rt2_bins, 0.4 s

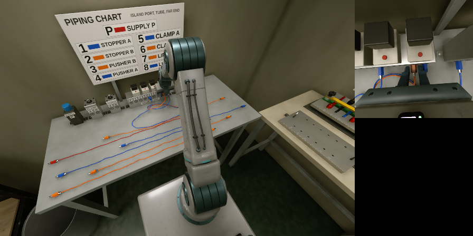R 680 -86 58, 41 0 -91, 2 -100 0, 22. Base. Head -24 49. Camera -5 118 638, 60 -27 -76, -41 -91 0

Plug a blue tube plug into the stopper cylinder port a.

0 106 132 150 128 128 131 197 128 128 128 128 128
